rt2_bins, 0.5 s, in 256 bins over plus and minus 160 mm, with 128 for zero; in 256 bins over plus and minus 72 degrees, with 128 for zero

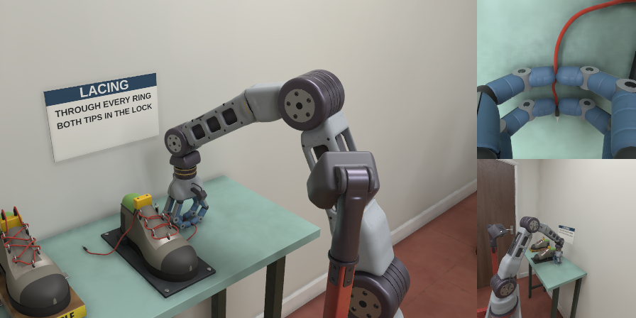R 804 198 -2, 1 0 -100, -10 100 0, 0, tips 19 -8 131, 18 8 131, -18 9 131, -18 -9 131. Base. Camera -189 696 697, 76 -51 -41, -55 -84 2

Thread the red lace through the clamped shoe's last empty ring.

0 128 128 128 128 128 128 255 128 136 122 128 115 118 128 113 118 128 143 118 128 128 128
